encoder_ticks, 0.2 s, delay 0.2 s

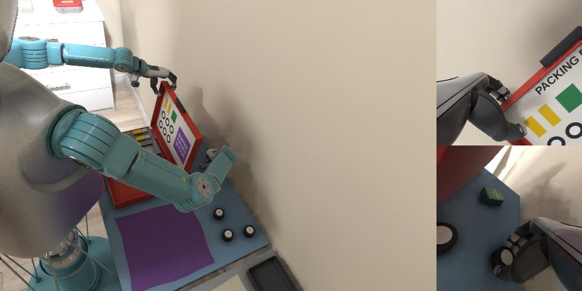R joints 25 44 -29 61 78 -42 -47, 489 -403 31, 0 0 -100, 87 50 0, 34, tips 15 22 124, 22 71 125, 4 72 125. L joints 76 1 -84 62 46 -36 33, 602 -123 265, 23 -20 -95, -71 63 -30, 50, tips 15 -14 124, 21 -79 125, 4 -79 125. Torso joints 413. Base. Camera -271 -560 986, 68 13 -72, 34 -93 16
2330,2544,1720,2746,2938,1566,1516,34,15,22,124,22,71,125,4,72,125,2911,2064,1092,2750,2569,1637,2418,50,15,-14,124,21,-79,125,4,-79,125,413,0,0,2048

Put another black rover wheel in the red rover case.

2152,2676,1768,2985,2867,1636,1756,20,16,31,123,21,65,124,5,67,124,2911,2065,1092,2751,2569,1637,2419,50,15,-14,124,21,-79,125,4,-79,125,413,0,0,2048
